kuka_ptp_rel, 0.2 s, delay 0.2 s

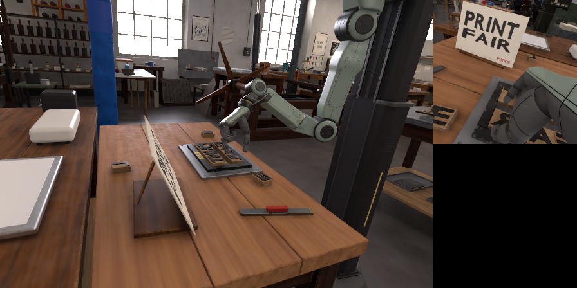R joints 12 0 122 29 -91 -1, 526 46 73, -7 40 -91, 99 10 -3, 34, tips 19 19 149, 19 92 150, 8 53 82, -14 50 73. Torso joints 683. Base. Camera 860 877 403, -28 -90 -34, -96 27 8

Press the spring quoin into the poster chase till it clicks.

PTP_REL {A1 -9.07, A2 -0.91, A3 1.43, A4 -7.77, A5 2.36, A6 7.84}
GRIP(46.7)
SET_ring({ring_x 0.5, ring_y -0.9, ring_z 0.9})
